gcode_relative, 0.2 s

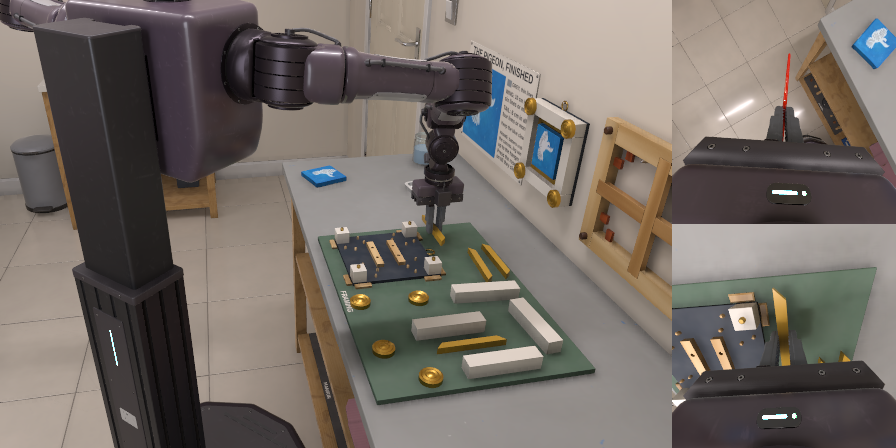R 521 -309 52, 0 0 -100, 71 -70 0, 13. L 441 362 197, 41 8 -91, 18 -98 0, 3. Base. Camera -651 -784 725, 74 48 -47, 55 -84 1

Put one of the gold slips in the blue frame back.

T1 G91 G1 X-36.0 Y23.2 Z22.8 A0.0 B0.0 C0.0 S0.0
T2 G91 G1 X-0.4 Y0.0 Z0.2 A0.0 B0.0 C0.0 S0.0
